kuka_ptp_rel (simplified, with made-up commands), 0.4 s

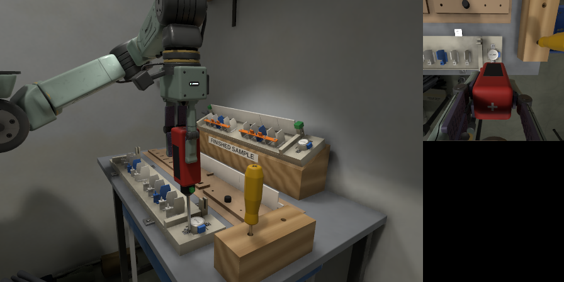R joints -14 111 71 111 63 99 82, 510 -302 203, 0 -1 -100, -8 -100 1, 41. Torso joints 618. Base. Camera 276 -690 339, 59 76 -26, 79 -61 1

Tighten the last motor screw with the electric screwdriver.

GRIP(30.2)
